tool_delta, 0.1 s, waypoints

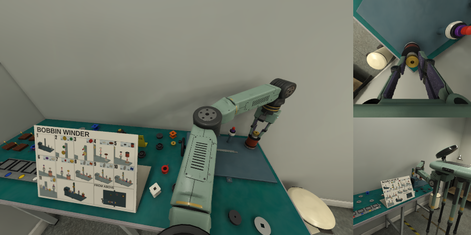R 429 431 466, -1 100 0, -65 -1 76, 28. Base. Camera 554, 0 58 81, 100 0 0

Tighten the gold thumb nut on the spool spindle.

R499500499500501420511 B500499500
